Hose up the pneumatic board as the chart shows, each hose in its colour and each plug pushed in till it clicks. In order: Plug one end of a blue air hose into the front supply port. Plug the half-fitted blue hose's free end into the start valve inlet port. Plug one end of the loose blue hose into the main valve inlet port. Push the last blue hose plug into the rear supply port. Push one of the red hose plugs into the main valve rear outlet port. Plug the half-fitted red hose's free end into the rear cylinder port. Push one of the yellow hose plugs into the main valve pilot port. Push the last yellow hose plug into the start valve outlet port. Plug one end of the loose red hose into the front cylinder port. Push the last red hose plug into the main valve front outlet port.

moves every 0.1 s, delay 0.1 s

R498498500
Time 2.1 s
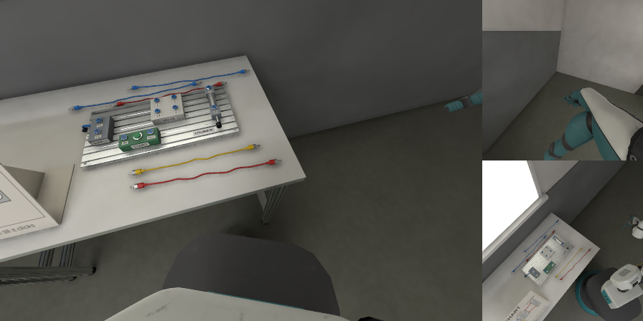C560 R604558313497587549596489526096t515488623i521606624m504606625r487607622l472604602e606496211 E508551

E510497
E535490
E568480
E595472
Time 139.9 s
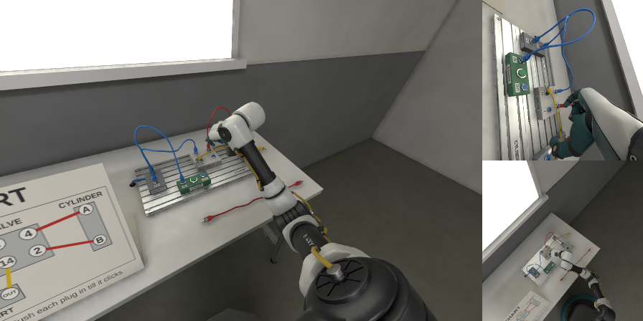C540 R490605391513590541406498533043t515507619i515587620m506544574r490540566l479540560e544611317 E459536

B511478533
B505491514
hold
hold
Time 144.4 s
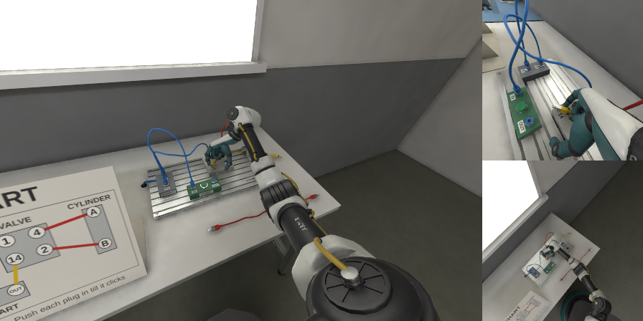C540 R487625387495590456412516544043t515507619i515587620m506544574r490540566l479540560e535600326 E459536

R504489497500500501500i501486489
R498487499501498503500t501509491i501490494
R494488501502496504500t500505498i500497499
R491493502503495506500t500505499i501494498m500500499r500500499l500500499
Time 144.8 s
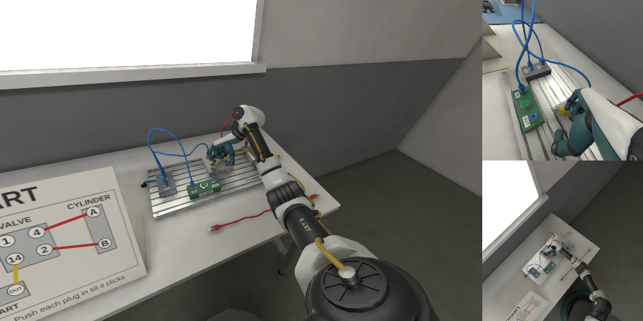C540 R488622386494590457411514543025t516519607i517574608m506544574r490540566l479540560e538600326 E459536

R489497502503494507500t500502500i500497500m500500501r500499500l500499500
R490500502503493508500t500501500i500498500m500500501
R491501502503494507500t501501500m500500501r500500501
R494501500502496505500t501505498i501494498m500500498r500501499l501500499
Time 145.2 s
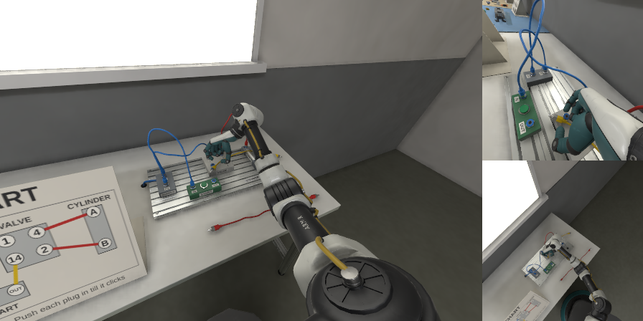C540 R484621387489591459407505536018t516523607i517569608m506543575r490540566l478539560e536598327 E459536

Rt501512496i502487495m500500497r500500497l501500497
Rt500499500i500501500m500500499r499500500l500501500
Rt500496501i499506502m500500501r500500501l500500501
Rm500500502
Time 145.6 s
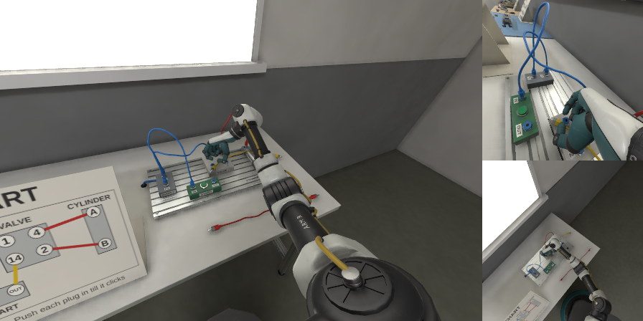C540 R483622388486591461405500532007t517530604i518561605m506543572r490540564l479539558e536598327 E459536

R500498499
hold
hold
R499501497502501499500
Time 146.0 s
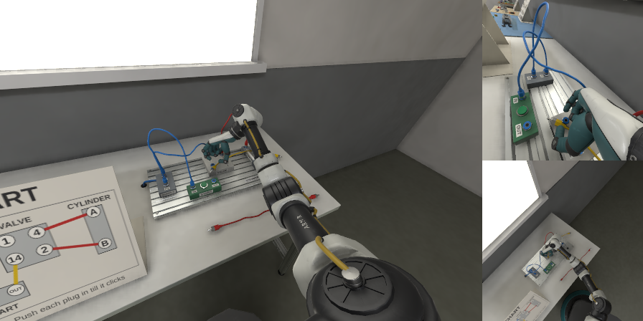C540 R483622388486591461405500533017t517524606i517569608m506543574r490540566l479539559e536598327 E459536

R497504495505502498500
R497507494506503498500
R497507494506503498500t500504500i500496500
R498509495505502498500t500505499i501495498m500500499r500500499l500500499
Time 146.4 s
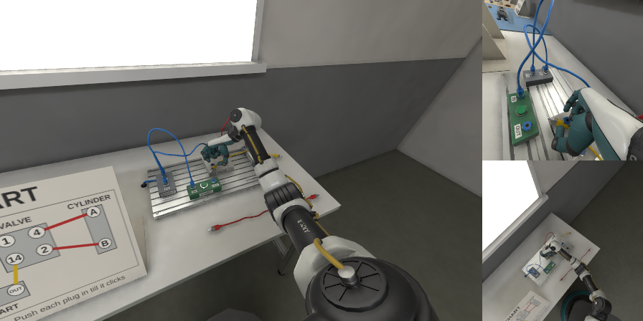C540 R482624387487593466406500535017t517524606i517570608m506543574r490540566l479539559e537601325 E459536

R498511496t500504500i500496500m500501500r500500501l500501500
R499511497t500505499i501494498m500500499r500500499l500500499
R500510498t501512496i502488495m500500497r500500497l500501498
R500507499t500499500i500498500m500500501r499500500l501500500
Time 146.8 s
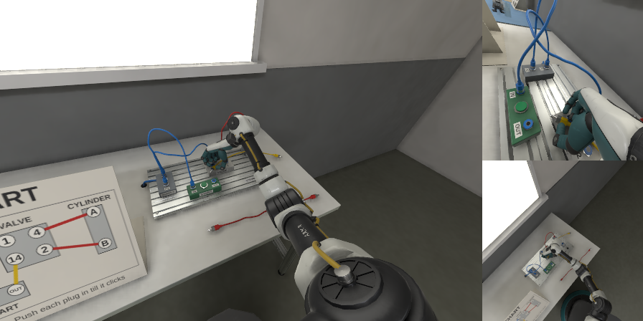C540 R481629386488595470407500536008t517530605i518563606m506544573r490540565l478539559e538605322 E459536

R500505499i499505503r500500501
Rt500495503i499506504m500500502r500500502l500500502
R500501499t500498502l500500501
Rt500500501i500501500
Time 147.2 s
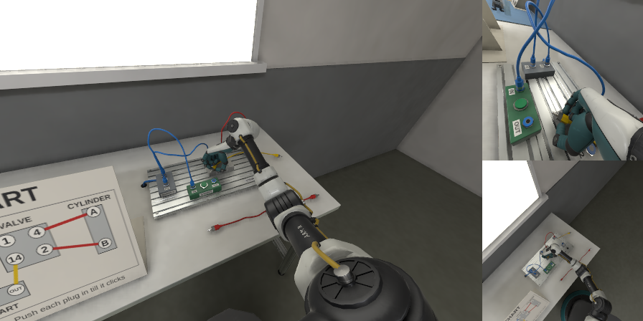C540 R481632386488595470407500536011t518528606i518565608m506544574r490540566l479539559e538605322 E459536

R500498498t500505500i501495500
hold
Rt500505500i500495500
Ri500495500
Rt500505497i501492496m500500499r500500499l500500499
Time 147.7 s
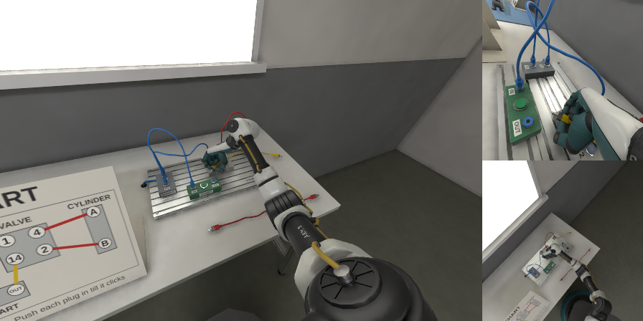C540 R481632386488595470407500537005t518532607i518561608m506543574r490540566l479539560e538606322 E459536

Rt501513491i503485490m500500497r500500497l500500497
Rt503520486i505480485l501500497
Rt502516491i502485490m500500497r500500497
R500491498503500500500t502513495i501487494m500500497r500500497l501501498
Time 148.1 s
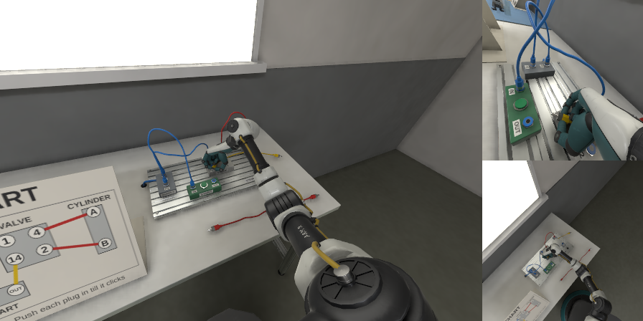C540 R481632386488595470407500536002t517534605i520558607m506543572r490540563l479539557e538606322 E459536

R500479498507499500500t501508497i501491496m500500497l501500498
R499473499511497499500m500500497r500500497l500500498
R499476499515495499500i502490494m500500497r500500497l500500498
R498484500518494499500
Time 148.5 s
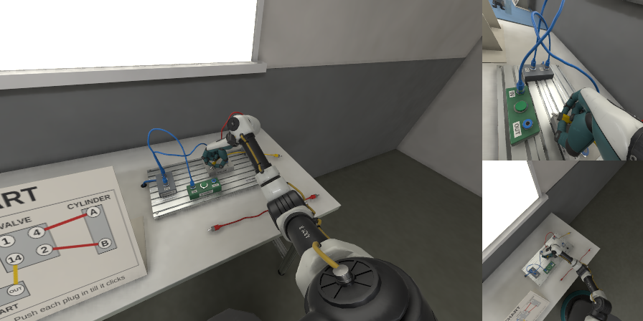C540 R481626387489597478406498535002t517534606i519559608m506544568r490540561l479540555e540606322 E459536

R499489500519494499500m500500497r500501497l500501498
R499491500519494499500
R499492500519494499500
R499493500520494499500m500501498r499501499l500501499
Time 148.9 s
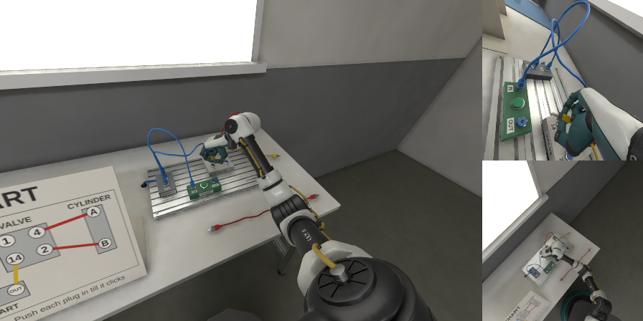C540 R481621388492600502404492526002t517534605i520559608m506544565r490541557l479541552e543608319 E459536

R499494500520494499500
R499494500520494499500
R499495500519494499500t502509496r500502499
R499495499519494499500
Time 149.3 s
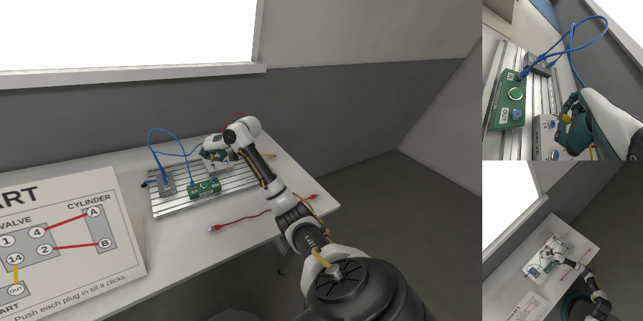C540 R481619390492595529402488514002t518534605i520559608m506545563r490541556l478542551e547612316 E459536

R499495499520494499500
R499495500520494499500
R499496501520494499500
R499496501520495499500
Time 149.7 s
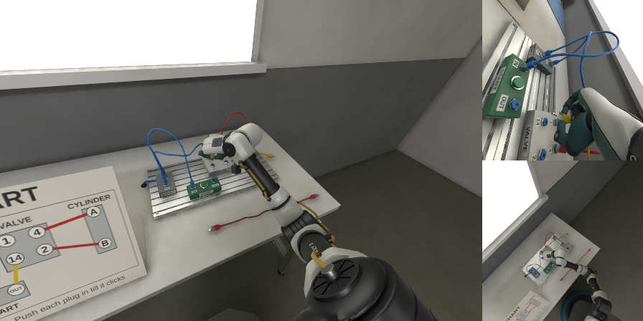C540 R480618391490585552401487503003t518534606i520559608m506545563r490543556l478542551e551615311 E459536

R499496500520494499500
R499496500519494499500
R500496501519494499500
R500497501519495499500
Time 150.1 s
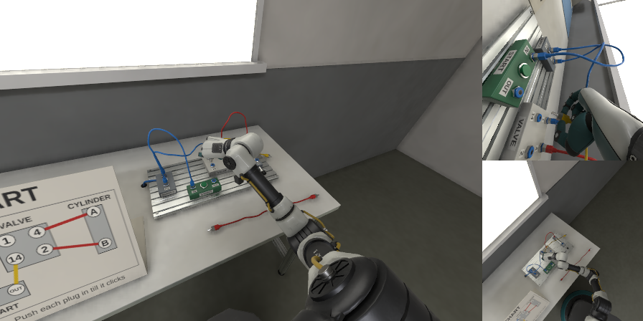C540 R480616393486568572401489491003t518534606i520559608m506545563r490543556l478542551e555618306 E459536

R499497501518495499500
R499498501517495499500
R499499502515496499500
R500502501513496499500
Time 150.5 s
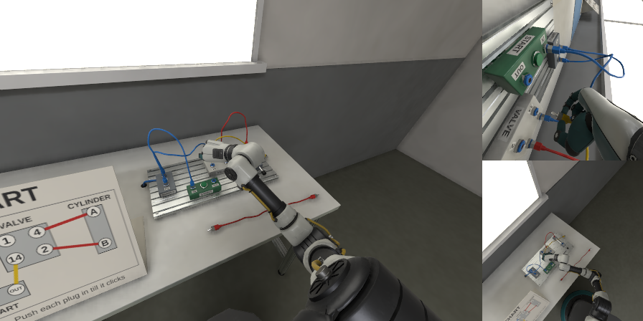C540 R479615394482548586402494482003t518534606i520559608m506545563r490543556l478542551e558620302 E459536

R500504500511497499500
R500507500509497499500
R500510499507498500500
R500509499505499500500
